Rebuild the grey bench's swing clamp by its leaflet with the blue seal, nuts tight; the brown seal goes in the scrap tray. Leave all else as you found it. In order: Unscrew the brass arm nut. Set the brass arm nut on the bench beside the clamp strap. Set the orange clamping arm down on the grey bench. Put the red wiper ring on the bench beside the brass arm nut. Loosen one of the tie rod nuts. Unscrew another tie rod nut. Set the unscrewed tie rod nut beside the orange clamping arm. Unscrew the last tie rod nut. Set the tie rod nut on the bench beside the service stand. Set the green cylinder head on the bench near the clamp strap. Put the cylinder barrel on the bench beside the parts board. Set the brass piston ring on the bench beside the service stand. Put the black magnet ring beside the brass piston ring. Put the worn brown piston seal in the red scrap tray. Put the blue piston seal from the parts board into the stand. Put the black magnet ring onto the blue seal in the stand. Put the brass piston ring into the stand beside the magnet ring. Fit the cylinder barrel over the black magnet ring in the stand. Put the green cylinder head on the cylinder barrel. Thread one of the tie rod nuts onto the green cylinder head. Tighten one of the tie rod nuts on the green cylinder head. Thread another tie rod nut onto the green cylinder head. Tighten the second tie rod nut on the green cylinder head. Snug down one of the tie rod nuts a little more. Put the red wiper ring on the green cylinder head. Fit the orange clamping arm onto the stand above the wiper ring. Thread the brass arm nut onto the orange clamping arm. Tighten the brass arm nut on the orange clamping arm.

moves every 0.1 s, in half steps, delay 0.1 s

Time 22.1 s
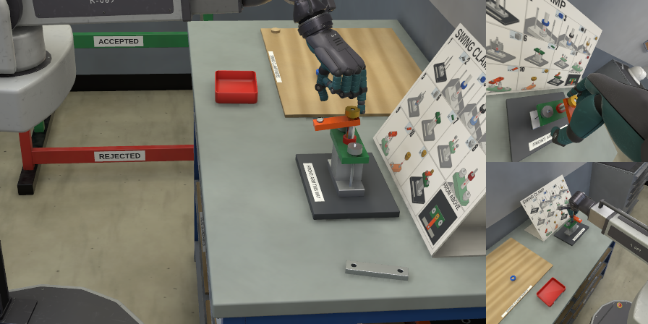C530 R547655582500600500574500433041t515508622i517592622m506536587r491532578l482532570e499606598

R475502495
R475502484i497491501
R478502476i495494500
R487500473i496501500
R495500472i497503500
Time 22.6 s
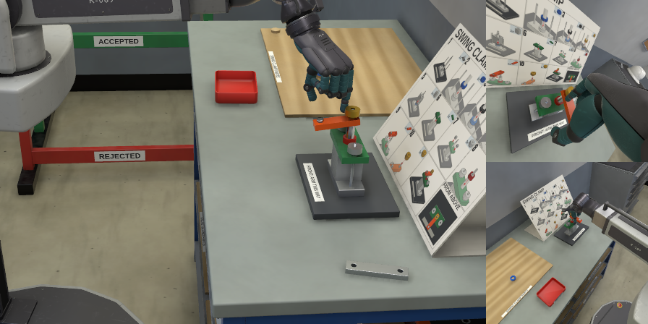C530 R541655581500600500574500433034t515509622i516579623m506536587r491532578l482532570e493607597

R505502473i499506500
R514502475i501506500
R520500483i502506500
R525500495i501505500
R523500510i501504500
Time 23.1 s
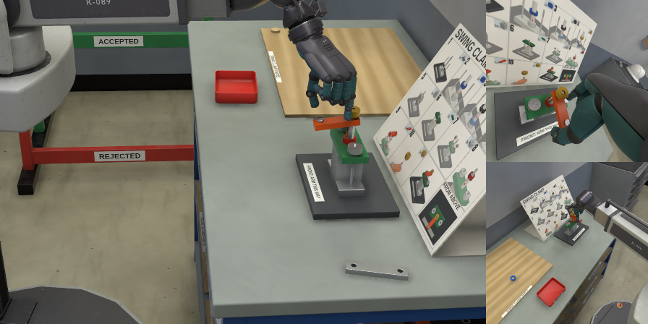C530 R543655574500600500574501433037t515509622i514585623m506536587r491532578l482532570e495606592

R519500521
R516502524
R512502523i502496501
R506500524
R499500523i501493502
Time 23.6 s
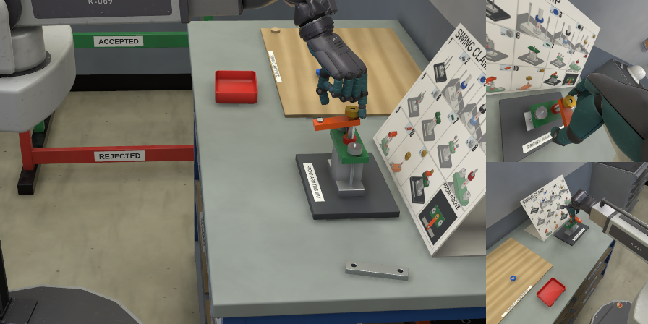C530 R547655579500600500574500432041t515508622i515593621m506536587r491532578l482532570e500606597

R490500518i501492502
R482500511i500491501
R476500503i499491501
R475502495
R476502485i496493501
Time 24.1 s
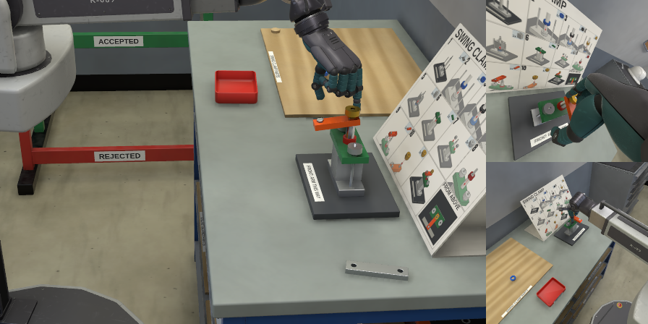C530 R544654583500600500575500433038t515508622i520587623m506536587r491532578l482532570e496606599

R477502478i494495500
R485502471i495501500
R494502471i497505499
R503500471i498508499
R512500474i499507499
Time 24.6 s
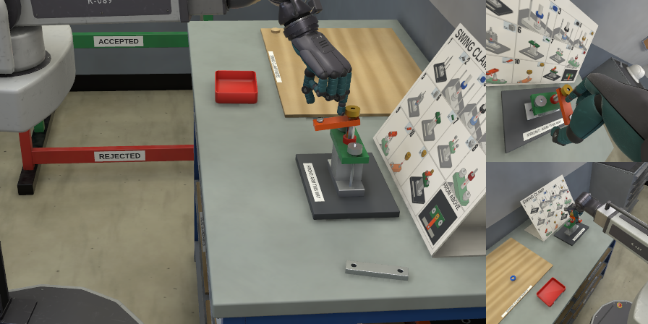C530 R540655577500600500574500433035t515509622i514581623m506536587r491532578l482532570e493606594

R521500484i500508499
R525502498i501504500
R523500510i501501500
R518500518
R515500523i502498501
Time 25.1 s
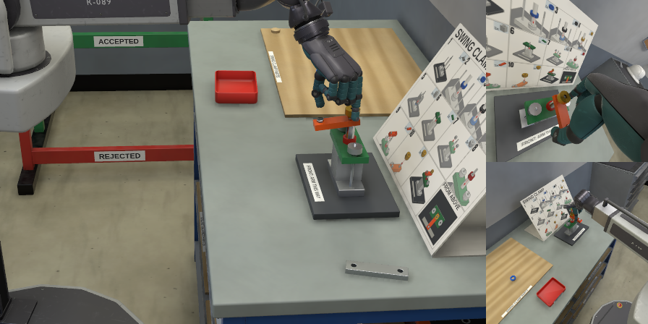C530 R545655575500600500574500432039t515508622i514589622m506536587r491532578l482532570e498606593

R512500523
R505500525i503493502
R498502524i502492502
R488502516i501491502
R481500510i499492501
